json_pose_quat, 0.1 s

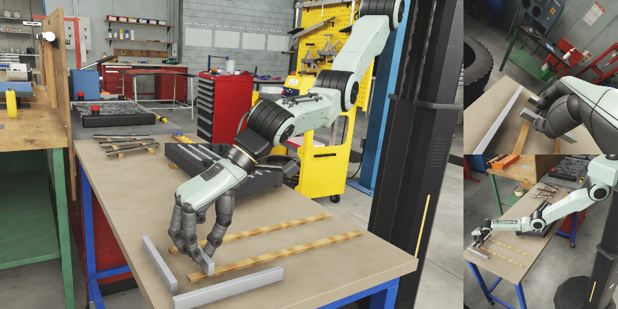R 641 582 51, 5 2 -100, 94 33 5, 7, tips 19 43 149, 31 67 150, 8 70 150, -13 49 75. Base. Camera 667 1161 398, -12 -95 -28, -99 11 5
{"arm": {"position": [0.641, 0.582, 0.051], "rotation": [0.015, 0.580, 0.814, 0.021], "gripper": 0.007, "thumb": [0.019, 0.043, 0.149], "index": [0.031, 0.067, 0.150], "middle": [0.008, 0.070, 0.150], "ring": [-0.013, 0.049, 0.075]}, "base": [0.000, 0.000, 0.000]}

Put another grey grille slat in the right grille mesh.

{"arm": {"position": [0.638, 0.568, 0.070], "gripper": 0.000, "thumb": [0.021, 0.062, 0.142], "index": [0.029, 0.057, 0.147], "middle": [0.008, 0.061, 0.146], "ring": [-0.013, 0.049, 0.072]}}
